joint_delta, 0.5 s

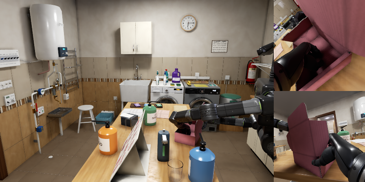R joints -5 20 -11 101 119 -36 -54, 416 -79 953, 25 91 -33, 75 3 66, 78, tips 15 1 124, 21 93 125, 3 95 125, -13 94 121, -27 91 108. L joints 79 17 -109 55 139 -63 -86, 478 49 875, -13 -1 -99, 28 96 -4, 16, tips 16 -35 122, 21 -67 125, 4 -65 123, -12 -67 121, -28 -72 109. Torso joints 374. Base. Camera 251 1336 1537, 43 -87 -23, -90 -44 -1

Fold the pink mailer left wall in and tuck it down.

R615587406453425415534499t499499499i500501500m500499500r500499501l499503498 L490494495486497497495514t499511503i500498500m500496502r500497501l500500500 B500500500
